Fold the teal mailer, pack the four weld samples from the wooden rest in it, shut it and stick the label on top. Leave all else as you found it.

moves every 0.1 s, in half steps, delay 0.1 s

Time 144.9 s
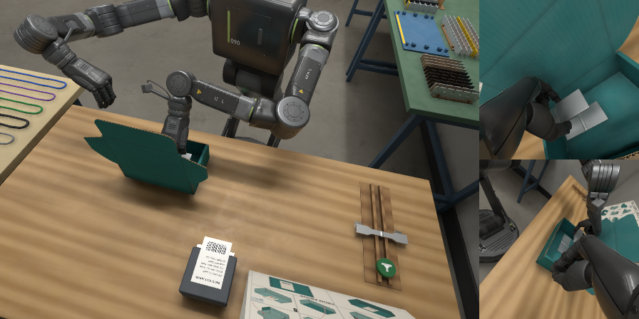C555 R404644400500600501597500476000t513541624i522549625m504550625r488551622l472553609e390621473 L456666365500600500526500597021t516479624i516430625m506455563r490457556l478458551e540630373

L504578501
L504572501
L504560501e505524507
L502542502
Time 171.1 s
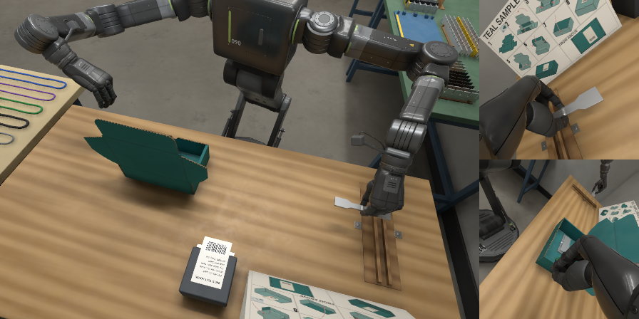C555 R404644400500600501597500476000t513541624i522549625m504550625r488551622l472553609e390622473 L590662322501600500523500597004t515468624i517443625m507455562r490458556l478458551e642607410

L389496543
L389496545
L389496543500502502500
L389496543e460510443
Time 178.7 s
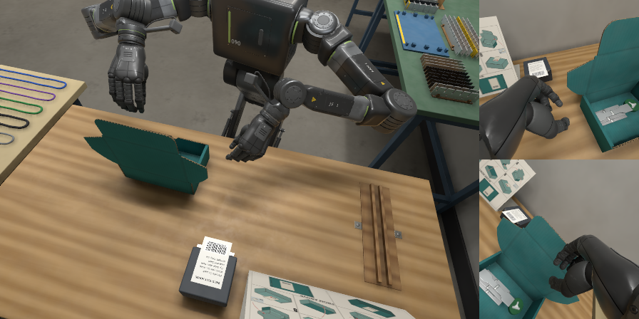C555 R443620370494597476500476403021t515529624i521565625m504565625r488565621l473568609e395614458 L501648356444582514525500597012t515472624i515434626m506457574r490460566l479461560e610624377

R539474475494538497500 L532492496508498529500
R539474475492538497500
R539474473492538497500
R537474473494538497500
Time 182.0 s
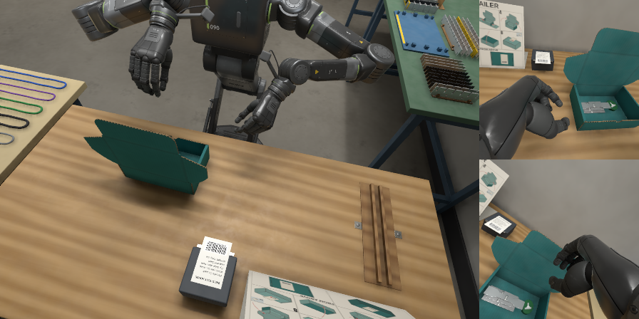C555 R454612377491595470475469408021t515529624i521565625m504565625r488565621l473568609e397605443 L505647381430571504506500600012t515472624i515434626m506457574r490460566l479461560e613623432

hold
hold
hold
hold
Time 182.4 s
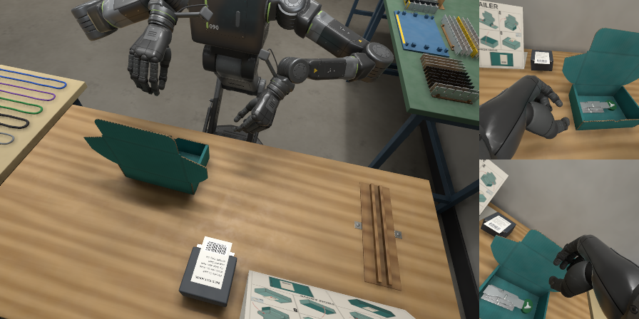C555 R453612378491595470475469408021t515529624i521565625m504565625r488565621l473568609e397605443 L505646381430571504506500600012t515472624i515434626m506457574r490460566l479461560e613623432

R494498485502500500500 L494500473501502508500
R491496465506500497500 L490504439500504516500
R489498445508500497500 L488510411501504522500
R488498437508498497500 L487510401503504526500
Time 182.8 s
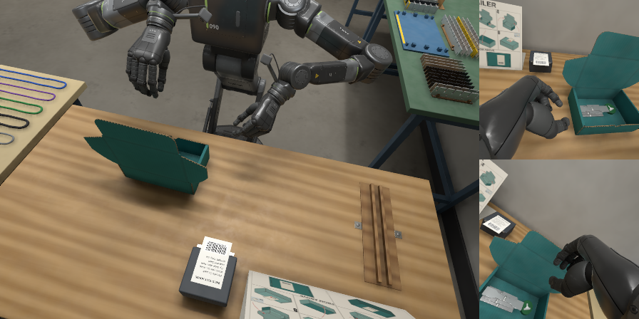C555 R453612374491596472474471408021t515529624i521565625m504565625r488565621l473568609e398605443 L504647375426567506507500600012t515472624i515434626m506457574r490460566l479461560e612625431

R487498435508498497500 L485510399503504526500
R485496435508500497500 L485508399501504526500
R486494439506500497500 L481508406501504524500
R488494443506500497500 L481506414501502522500
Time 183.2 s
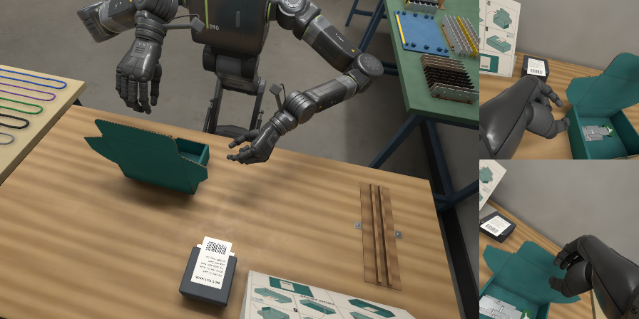C555 R450612361493597479474478406021t515529624i521565625m504565625r488565621l473568609e403604440 L500649354416553510511499599012t515472624i515434626m506457574r490460566l479461560e604630425

R489496449506500497500 L472504429500500516500
R491498459504500497500 L466500444499500508500e443518467
R493496479 L474498469
R497496494
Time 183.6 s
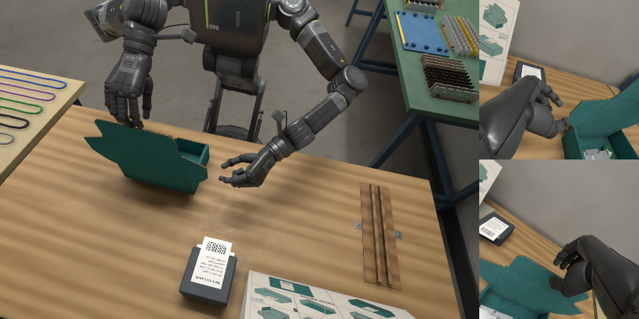C555 R449612350495598483474483405021t515529624i521565625m504565625r488565621l473568609e410602437 L495650339410542512513500599012t515472624i515434626m506457574r490460566l479461560e592636418

hold
R499498504500500500500
R499498504
hold
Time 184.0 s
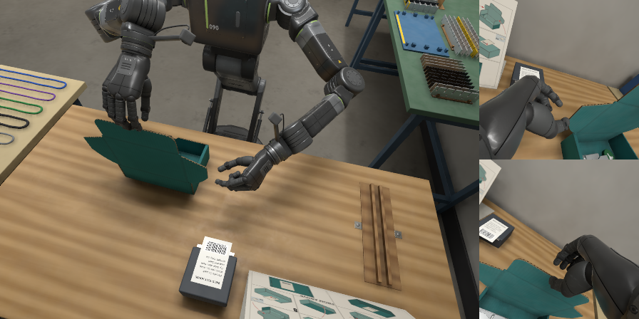C555 R449612349496598483474482405021t515529624i521565625m504565625r488565621l473568609e411601436 L494650337410543511513500599012t515472624i515434626m506457574r490460566l479461560e591635416

hold
hold
R496496503 L494496503
hold
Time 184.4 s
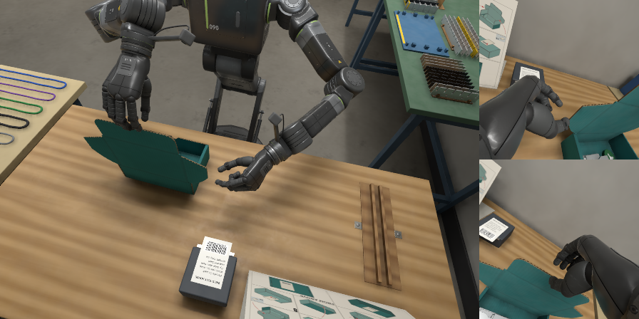C555 R448612349496599483474483405021t515529624i521565625m504565625r488565621l473568609e411601436 L494650337410543511512500599012t515472624i515434626m506457574r490460566l479461560e591636416

hold
hold
R497520504502500500500e496506501
R497540504504500499500e490514503
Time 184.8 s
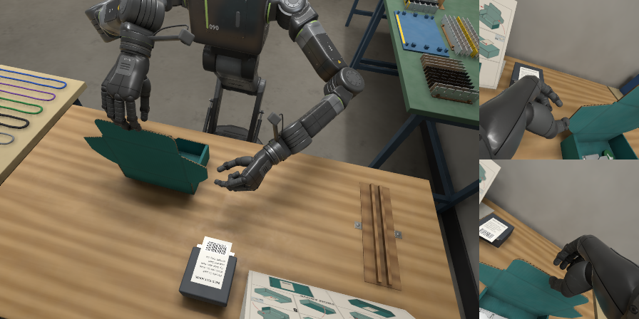C555 R448611348496598483474483405021t515529624i521565625m504565625r488565621l473568609e411601436 L494650337410543511512500599012t515472624i515434626m506457574r490460566l479461560e590635416

R497550504504500497500e492526501
R499542504504500497500
R499524504 L499496504
hold
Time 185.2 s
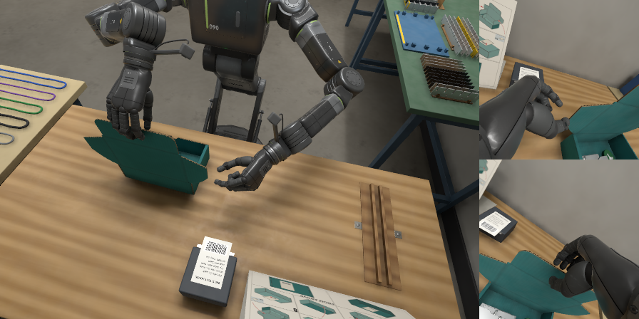C555 R448620349497599486474486405021t515529624i521565625m504565625r488565621l473568609e409605437 L493650337410543511512500599012t515472624i515434626m506457574r490460566l479461560e590635416

hold
Rt500502500i500497500m500498500r500498500l500497500
R498498502t500505500i500495500m500496500r500495500l500495500
Ri500495500l500495500
